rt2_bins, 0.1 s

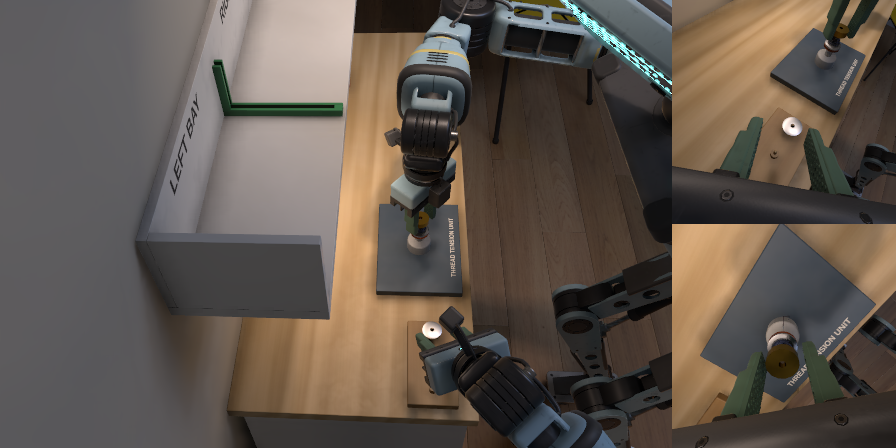R 493 -34 94, 0 -1 -100, -70 -72 1, 37. L 486 208 118, 28 -74 -62, -94 -34 -1, 42. Base. Camera 582 700 1020, 5 -62 -78, -100 -1 -6

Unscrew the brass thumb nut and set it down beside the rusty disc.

0 128 128 128 127 128 88 170 128 128 128 128 128 128 157 128 128 128
